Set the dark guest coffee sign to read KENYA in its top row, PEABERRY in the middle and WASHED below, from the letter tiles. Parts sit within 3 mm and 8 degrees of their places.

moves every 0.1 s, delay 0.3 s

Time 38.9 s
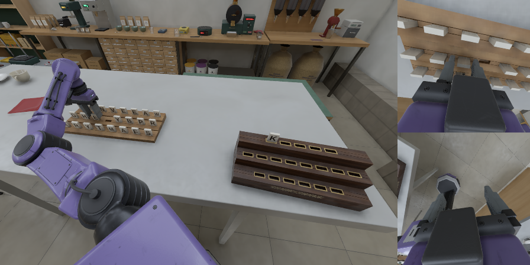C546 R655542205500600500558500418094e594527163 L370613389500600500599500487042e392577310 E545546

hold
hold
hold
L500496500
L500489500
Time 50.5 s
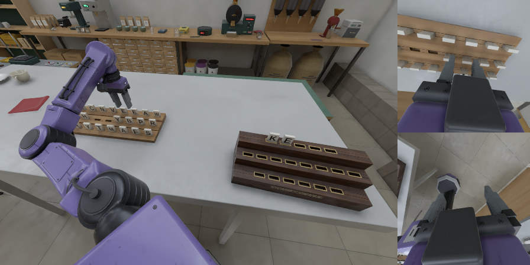C546 R655542205500600500558500418094e594527163 L408599391501600500599499485042e394575314 E545546

L447503520
L456505516501499502500
L469507511
L481508506
L490506503
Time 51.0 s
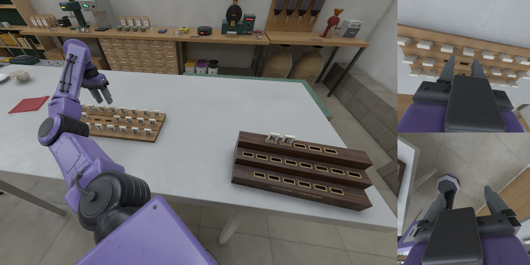C546 R655542205500600500558500418094e594527163 L383600400502600499599498486042e402572325 E545546

hold
hold
hold
hold
hold
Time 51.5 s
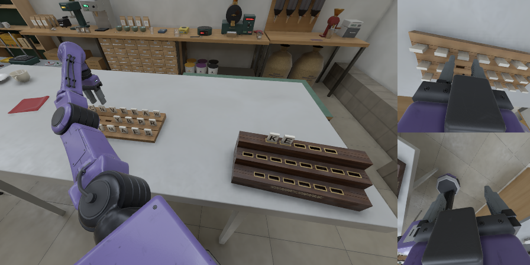C546 R655542205500600500558500418094e594527163 L372603404500600500599500487042e407569330 E545546

hold
L500508500
L500516500
L500521500
L500519500
L500514500
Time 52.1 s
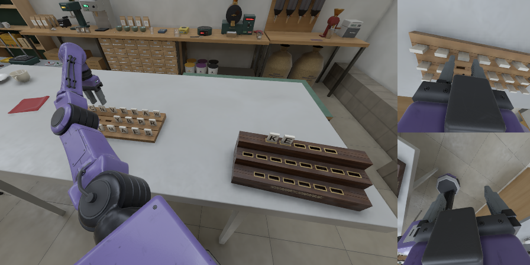C546 R655542205500600500558500418094e594527163 L372605404500600500599500487042e407569330 E545546

L500508500
hold
hold
hold
L500500500500500500472
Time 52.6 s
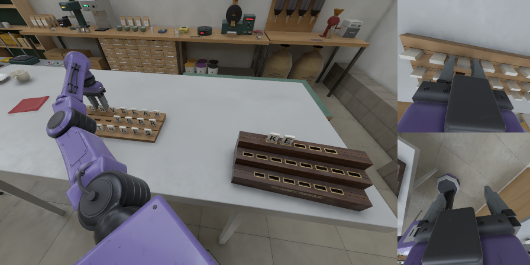C546 R655542205500600500558500418094e594527163 L372612404500600500599500487042e404571328 E545546

hold
hold
hold
L500496500
L500490500
L503478499
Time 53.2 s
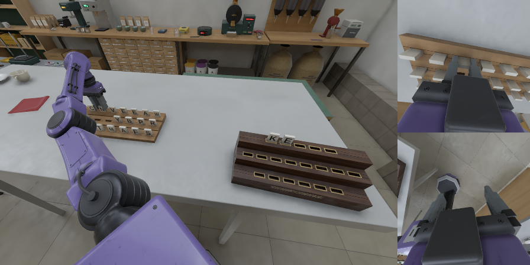C546 R655542205500600500558500418094e594527163 L372612404500600500599500487029e404571328 E545546

L507464497
L518457494
L532460488
L545471483
Re500500500 L554483479499501500500e478506475
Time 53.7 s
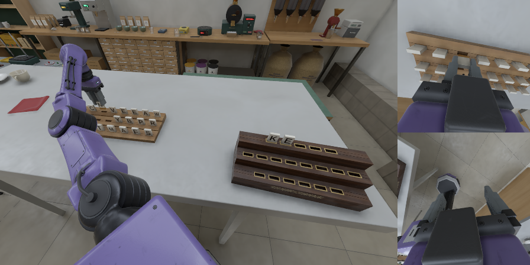C546 R655542205500600500558500418094e594527163 L374603403500600500599500487029e405570328 E545546

Re500500500 L558492478e479497473
Re500500500 L561497477e481488474
L563499476499501498500e485486477
L564499476
L563499476
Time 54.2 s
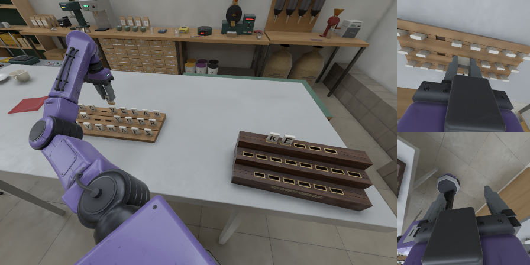C546 R655542205500600500558500418094e594527163 L395592396498600501599502486029e398572320 E545546

L563498477499501499500
L563499477
L563499477499501499500
L562499477
L562498477499501499500
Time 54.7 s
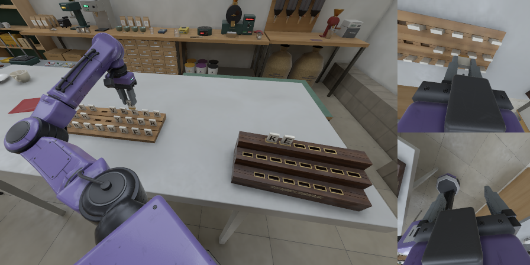C546 R655542205500600500558500418094e594527163 L423592386499600501599501485029e393568313 E545546

L562498476e513500519
L563499476499501499500e516504523
L563499477
L562498477
L562497477499501500500
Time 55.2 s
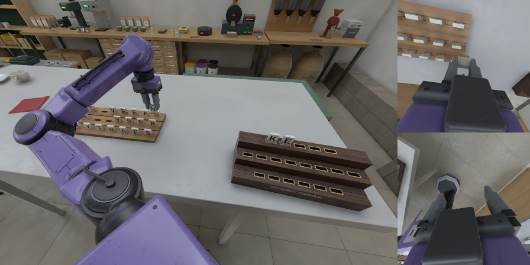C546 R655542205500600500558500418094e594527163 L451591376499600501599501484029e396566318 E545546

L561496477
L562495477
Re500500501 L561494478500501499500e542502531
L561491478e544495527
L560488478500501499500e545485523
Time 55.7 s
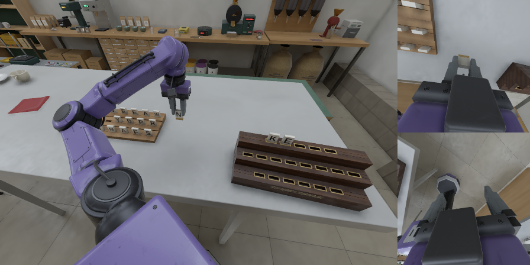C546 R655542205500600500558500418094e594527163 L479590366499600500598501483029e408568331 E545546

L560486477e546477519
L559484478e548473515
L558481478500501499500e548469510
L558480479
L558478479500501499500
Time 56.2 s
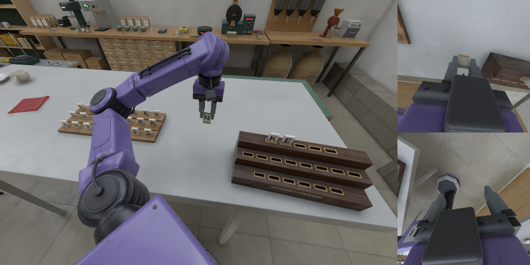C546 R655542205500600500558500418094e594527163 L506585356499600500598501481029e429565344 E545546

L558478479e552470497
L558478479e553472493
L558480479500501499500e554476489
L559483479e556482486
L560486479e558488483
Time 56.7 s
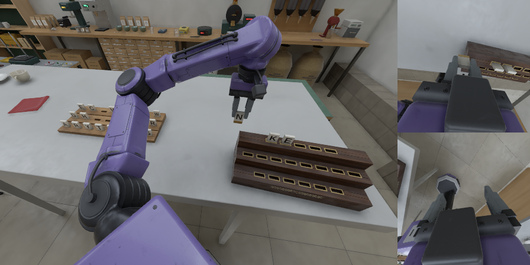C546 R655542205500600500558500418094e594527163 L533575346499600500598501480029e452551346 E545546

L560490479
L561496478501501499500
L559506479e555504474
L555518480500501498500
L544529485
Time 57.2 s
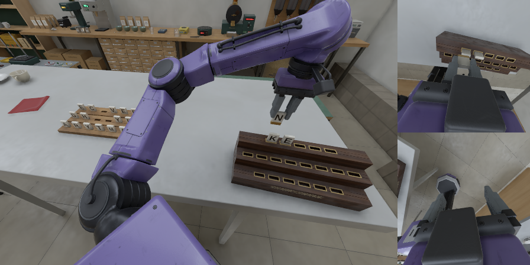C546 R655542205500600500558500418094e594527163 L560569336499600499598501480029e478542339 E545546

L529535491500501498500
L515532497
L505525500500501499500e503516505
L501515501
hold
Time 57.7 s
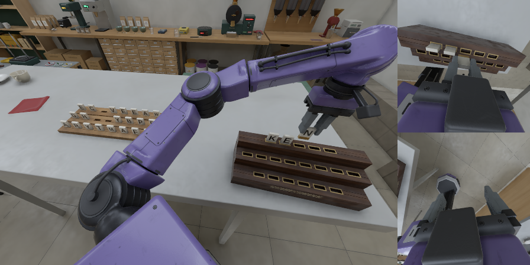C546 R655542205500600500558500418094e594527164 L580579329499600500598501478029e498546330 E545546

hold
hold
hold
hold
hold
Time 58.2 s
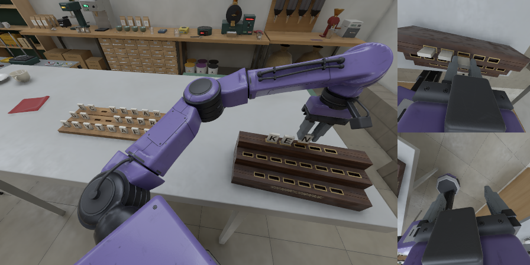C546 R655542205500600500558500418094e594527163 L581584329500600500597500478029e500550331 E545546

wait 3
L500501500
L500502500
L499504500
L499505500
L499506500
L500506500
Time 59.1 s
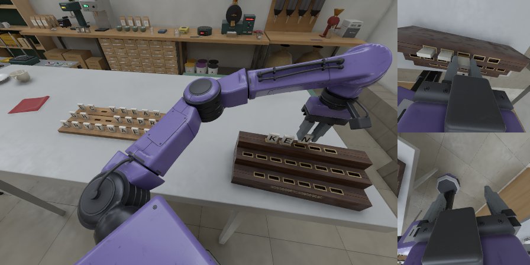C546 R655542205500600500558500418094e594527163 L581584329500600500597500478029e500550331 E545546

L500506500
L500506500
L500506500
L500506500
L500505500
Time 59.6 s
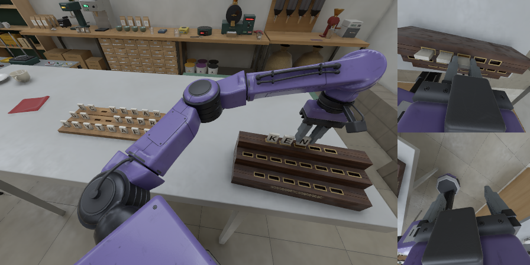C546 R655542205500600500558500418094e594527163 L581587329500600500597500478029e499552332 E545546

hold
hold
hold
L500500500
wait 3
L500500500500500500510
L500501500500500500507
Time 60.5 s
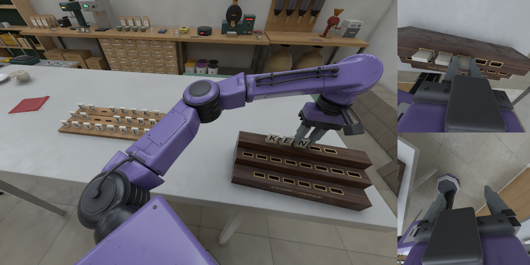C546 R655542205500600500558500418094e594527163 L581589329500600500597500478029e499552332 E545546

hold
L500496500
L499487500
L497472500
L493457501500500500506e498478492
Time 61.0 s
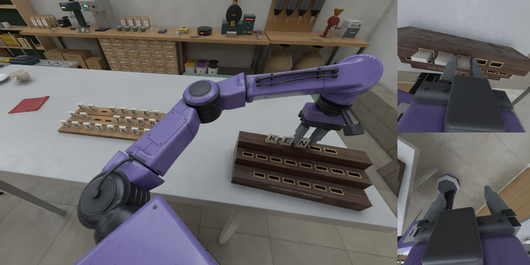C546 R655542205500600500558500418094e594527163 L581589329500600500597500478036e499553332 E545546

L481452504e487476498
L466455508e473477508
L451469513500499500500e457482519
L441483516e446490525
L437499517e440499527
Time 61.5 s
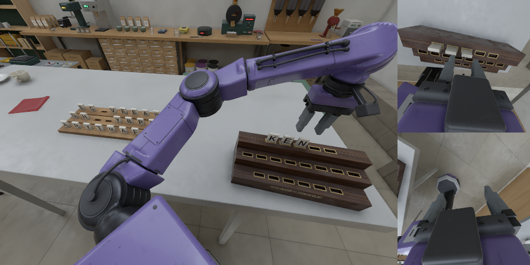C546 R655542205500600500558500418094e594527164 L577574330500600500597500478042e498545330 E545546

L436509516500499501500e439507525
L438517515e439512521
L439523514499499501500e440519518
L441528514499499501500e441522513
L442532514e442526509
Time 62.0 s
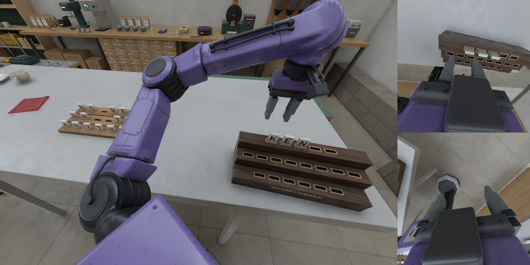C546 R655542205500600500558500418094e594527163 L551570336501600501598499479042e475542340 E545546

L442533514e443526503
L442533513499499501500e442527498
L442531513e443528493
L441530514500499501500
L440526515
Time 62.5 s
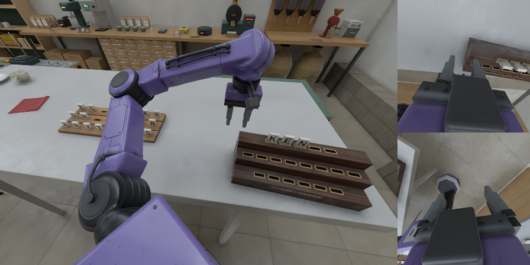C546 R655542205500600500558500418094e594527163 L525582342501600500598499480042e447552346 E545546

L438523515500499501500
L437518515
L436515515
L436511515500499501500
L435508515
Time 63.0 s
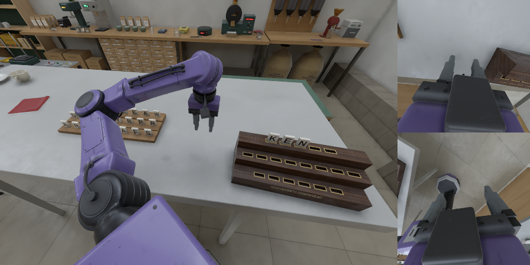C546 R655542205500600500558500418094e594527163 L498594349501600500598499481042e421564340 E545546

L435506514
L434506513500499502500
L434505512e472514459
L434505512500499501500e475505457
L434504512e479499459
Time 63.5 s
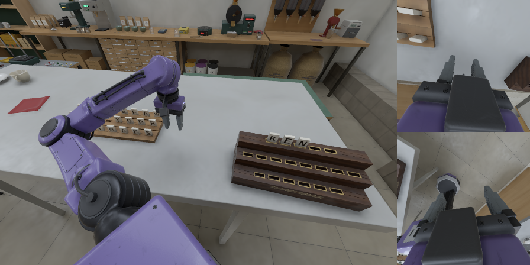C546 R655542205500600500558500418094e594527163 L469598356501600500598499482042e400575323 E545546

L434504512500499501500e481494459
L433504512e485492463
L433503513e488492467
L433503513500499501500e491493471
L434503512e494497478
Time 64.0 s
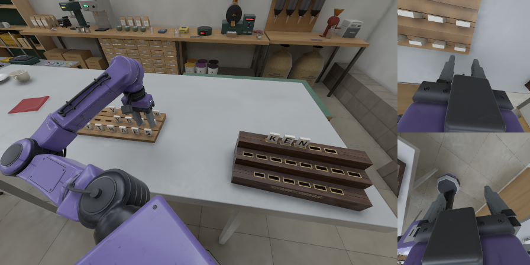C546 R655542205500600500558500418094e594527163 L440600361501600500599499483042e389578304 E545546

L434503512500499501500e496498484
L434504512500499501500e498501491
L434503513e499500495
L433503512e500500500
L434503512501499501500e500497502
